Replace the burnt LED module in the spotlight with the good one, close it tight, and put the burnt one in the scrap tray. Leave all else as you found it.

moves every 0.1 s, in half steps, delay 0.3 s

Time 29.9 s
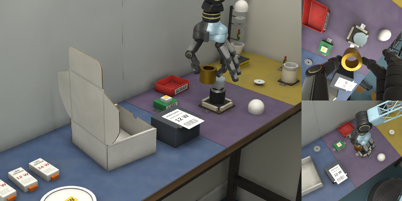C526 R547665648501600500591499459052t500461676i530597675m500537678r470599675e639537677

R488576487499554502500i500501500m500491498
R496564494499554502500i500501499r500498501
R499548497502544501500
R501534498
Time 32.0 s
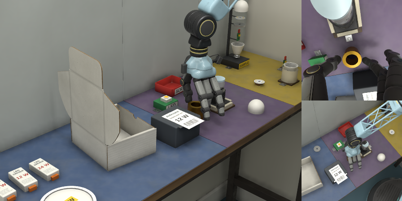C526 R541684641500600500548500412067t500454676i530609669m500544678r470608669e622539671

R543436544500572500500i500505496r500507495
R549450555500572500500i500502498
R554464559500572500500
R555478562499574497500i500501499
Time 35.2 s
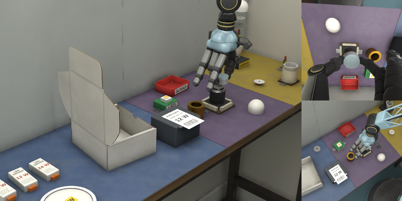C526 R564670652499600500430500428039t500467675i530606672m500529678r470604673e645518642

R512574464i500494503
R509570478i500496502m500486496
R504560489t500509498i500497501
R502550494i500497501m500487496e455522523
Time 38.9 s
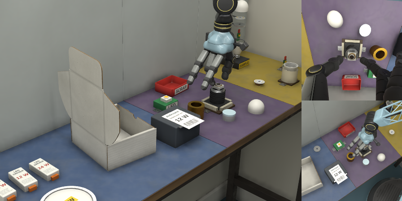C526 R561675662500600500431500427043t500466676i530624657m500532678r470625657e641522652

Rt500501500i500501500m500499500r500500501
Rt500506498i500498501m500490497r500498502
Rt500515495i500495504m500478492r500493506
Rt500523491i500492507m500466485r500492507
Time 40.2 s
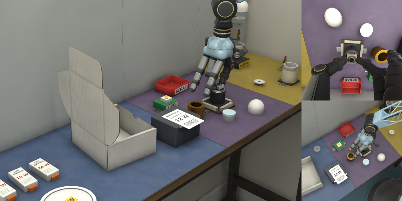C526 R561677662500600500432500427023t500476675i530607670m500522677r470607671e640523654

R429482556495510507500i500495502
R418496569495510509500i500495502
R410508572495512509500
R411516575494514510500
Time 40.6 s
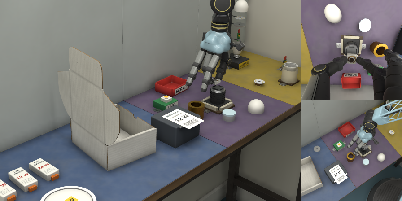C526 R555673667497600499429497430023t500475675i530599674m500522677r470608670e640525658

R411522571496514511500m500474490e462554567
R416528568498512512500
R432534555498510510500
R453538538499508508500
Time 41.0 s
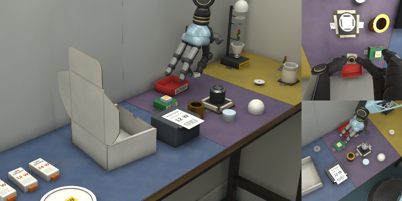C526 R537674683490599495424489436023t500475675i530595676m500522677r470608670e632536672

R476526519500506506500
R491510507t500516494m500476490
hold
hold
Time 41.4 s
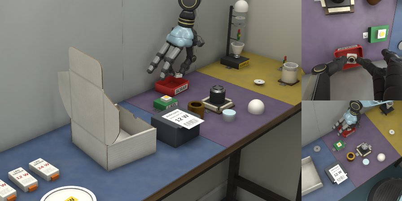C526 R525681693485599494420484442023t500475675i530595676m500522678r470608670e626544681

R497518503
R494534504503500499500
R492550503
R496550500501500498500
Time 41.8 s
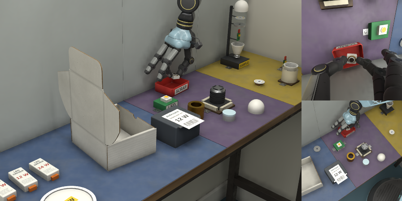C526 R524682694484598494420483443023t500475675i530595676m500522678r470608670e626545681

R500538500
R500522500
R503508499
hold
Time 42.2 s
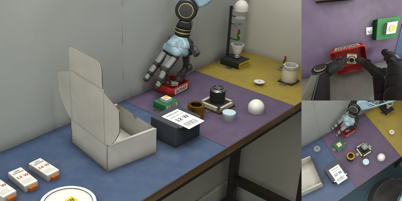C526 R523692695485599495420485442023t500475675i530595676m500522678r470608670e620549683

hold
hold
Rt500512496m500481493
R500500500500498500500t500504499m500493498
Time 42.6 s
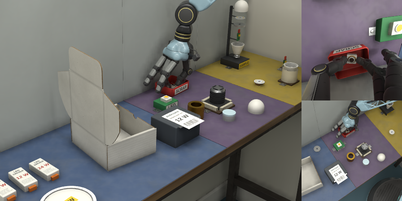C526 R523693695485599495420485442023t500475675i530595676m500522678r470608670e620550683

Rt500499500m500501500
hold
Rt500499500
R500494500m500500499
R500470500t500497500m500502500
R498444495500498500500m500503500
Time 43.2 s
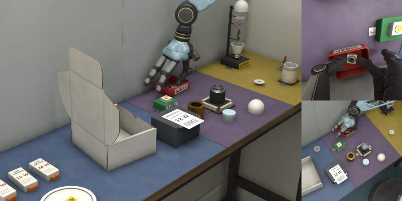C526 R523694695485599495420485442028t500474676i530595676m500524678r470608670e620550684

R493434467501496496500i500504498m500503500r500502499
R485444434503492493500i500515492r500508494e494470459
R479462409504490491500t500499500i500520489r500511492e475476454
R479478400504488489500i500519488r500509493e463482451
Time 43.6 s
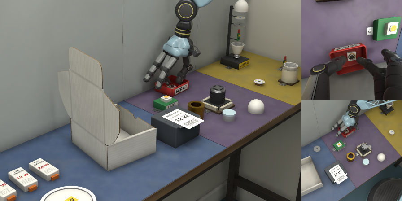C526 R523686694485599495421485441032t500471676i530595676m500526678r470608670e623545680

R477492397507488488500i500515489e452490452
R477504399507486488500i500510492r500505496e449500455
R482518418506488490500i500507494
R489526444503490493500r500505496
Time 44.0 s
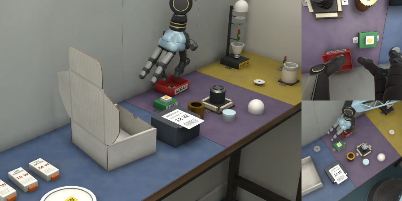C526 R519679676492600497424492435034t500470676i530615664m500528678r470615665e615541670

R496520473r500505496
R499508491501498498500r500505495
hold
Rr500505496
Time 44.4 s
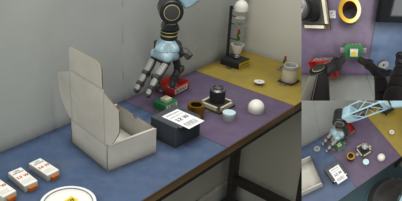C526 R515683661499600500430499429034t500470676i530624657m500528678r470620661e607543665

Rt500498500m500502500r500503497
R502510501t500497500m500503500r500505496
R503522499r500502498
R503530499
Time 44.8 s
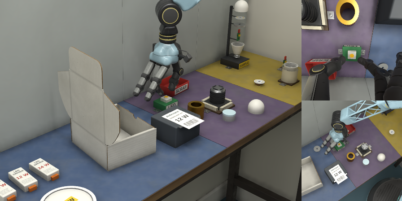C526 R515683660499600500430500429034t500470676i530624657m500528678r470622659e607543665

R502530501
R502524501
R500514500
hold
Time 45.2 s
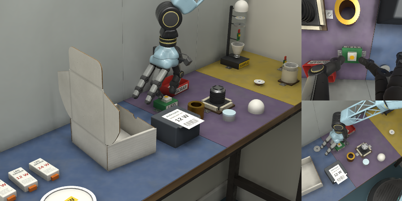C526 R515688660499600500430500429040t500467676i530624657m500530678r470625657e604545666

R500502500m500501501
hold
hold
R503502503t500503500m500498501
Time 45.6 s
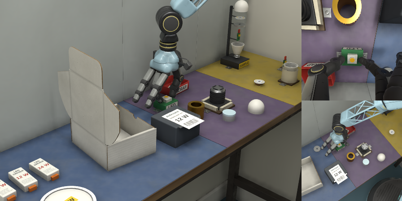C526 R515690660499600500430499429040t500467676i530624657m500530678r470625657e604546666

R506504507500498500500t500507500m500495500
R508504507t500505500m500491500
R508506507t500505500m500495500
Rt500505500m500496500
Rm500496500
R503504503501498498500t500501500m500500501
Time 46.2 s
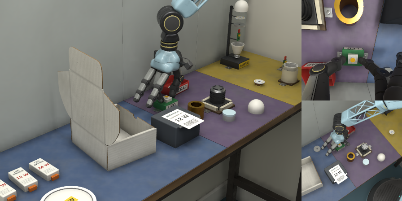C526 R516690661499600500431499428030t500472676i530624657m500526678r470625657e605546667

R501502503t500508497i500497503m500487496r500497503
R501496503t500516494i500494505m500474490r500493506
R506482502t500522491i500493506m500466485
R525460501t500521491i500492506m500469486r500492506
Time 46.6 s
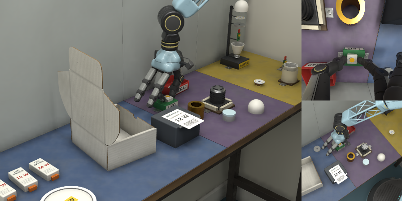C526 R516690661499600500431499428028t500475676i530624657m500526678r470625657e605546667

R551444502i500492506m500470487r500492506
R576440503t500520492i500492506m500471488r500492506
R592444505i500492505r500492505e588440478
R601452505t500519493i500492505m500472488r500492505e592442473
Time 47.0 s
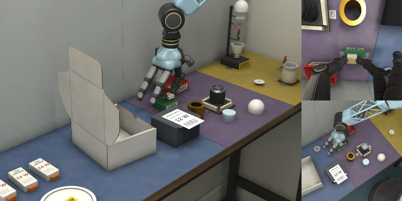C526 R520685661499600500431499427023t500476675i530616664m500523677r470616664e611540665

R605458506i500492505r500492505e590446466
R606464504i500492505r500492505
R604472503i500492504r500493504
R588490504
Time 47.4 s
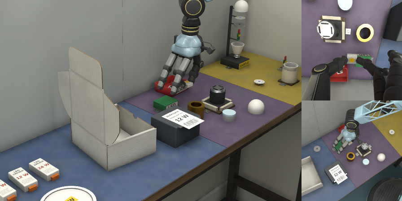C526 R539674662499600500431499427023t500476675i530606670m500523677r470606670e630528658

R565506504
R535510503i500497501m500473489
hold
hold
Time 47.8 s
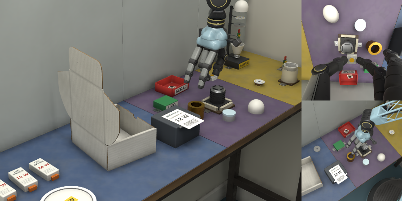C526 R558670662499600500431499427023t500476675i530597675m500523677r470599675e642521649

hold
hold
R500508500
R499518502
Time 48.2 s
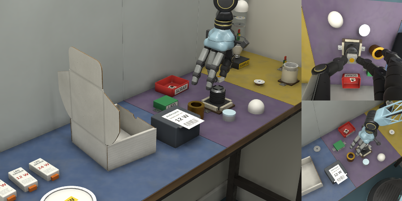C526 R561671662499600500431499427023t500476675i530595676m500523677r470599675e643520649

R501524503
R502524501
R503520499
R498516499
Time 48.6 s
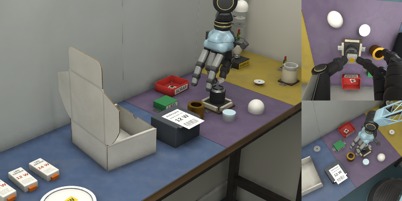C526 R561673662499600500431500428023t500476675i530595676m500523677r470599675e641522651

R497510501
hold
R501502498
hold
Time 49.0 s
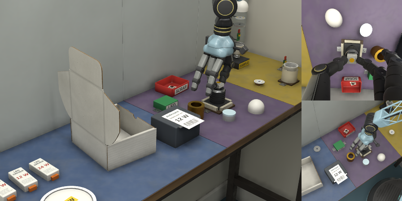C526 R561677662499600500431500427023t500476675i530595676m500523677r470599675e639523653

R503502499
hold
hold
R501500503
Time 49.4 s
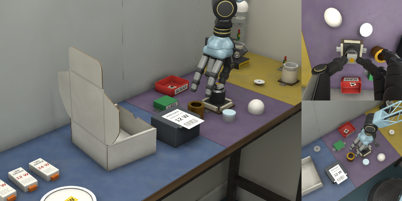C526 R561678662499600500431500428023t500476675i530595676m500523677r470599675e639523653

R501502503
R499502502
hold
hold
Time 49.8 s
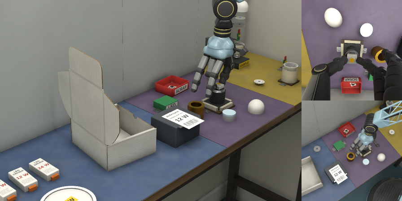C526 R562678662499600500431500428023t500476675i530595676m500523677r470599675e639523653

R501500498
hold
hold
hold
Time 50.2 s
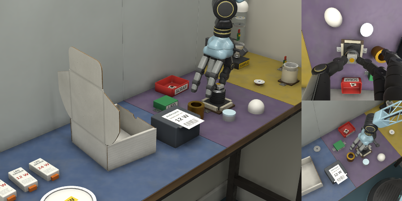C526 R561678662499600500431500428023t500476675i530595676m500523677r470599675e639523653

Rt500509497m500486495
R500500500500498500500t500499500m500499500
Rm500501500
hold
Rt500500499m500501500
R500496500t500499500
R500476500t500495500i500502499m500504500r500502499
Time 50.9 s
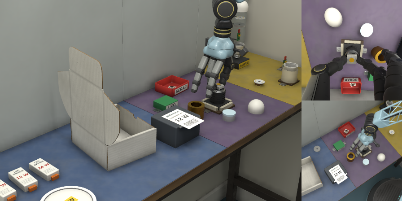C526 R561678662499600500432500427027t500474676i530595676m500524678r470599675e639523653

R502458494t500490500i500514492m500510500r500513492
R511466470t500487500i500517491m500512500r500516490
R518490443t500487500i500521487m500512500r500516490
R524518428t500488500i500516489m500511500r500514489
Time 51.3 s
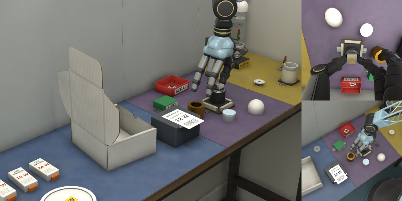C526 R561675662499600500432500427032t500472675i530596675m500527678r470600675e642521650

R524534426500502500500t500491500i500512491m500508500r500510492e487498484
R525548430r500507494
R522552438498502499500i500503497
R515550454498502499500i500501499
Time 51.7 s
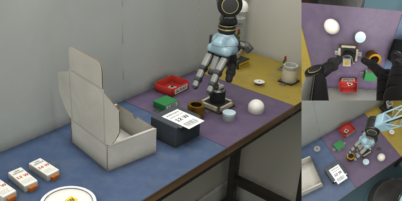C526 R565674650499600500432500427061t500457676i530619661m500541678r470619662e641519643

R511542472i500501499r500501499
R505526487i500504496
Ri500503497
Ri500503497
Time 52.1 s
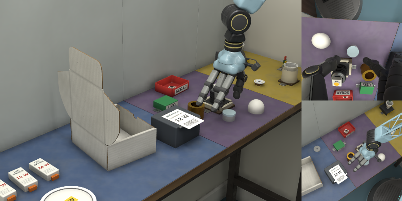C526 R568685639500600500430500428068t500454676i530622660m500544678r470624658e634521644

hold
Ri500504496
hold
R499508502t500503500i500503497m500497500
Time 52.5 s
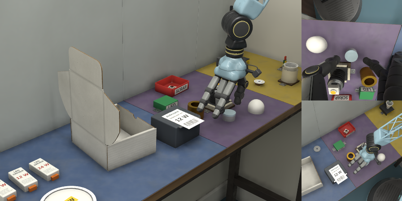C526 R569687638500600500430500428068t500453676i530622659m500544678r470624657e633521645

R499520502t500507500m500493500
R500534500t500510500m500490500
R500540500t500512500i500503497m500489500
R500536500t500502500m500497500
R500524500t500509498i500501499m500486497r500496504
